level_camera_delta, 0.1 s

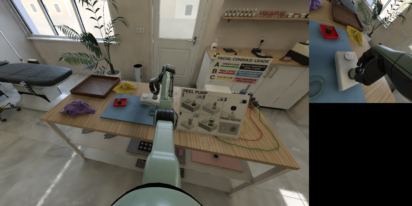R 5 550 760, 1 100 0, -59 1 81, 29, tips 19 32 148, 31 80 150, 8 81 150, -13 48 80. Camera 691, 0 66 75, 100 0 0

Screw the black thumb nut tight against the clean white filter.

R500499500500485501494t500504500i500496500m500496500r500500500
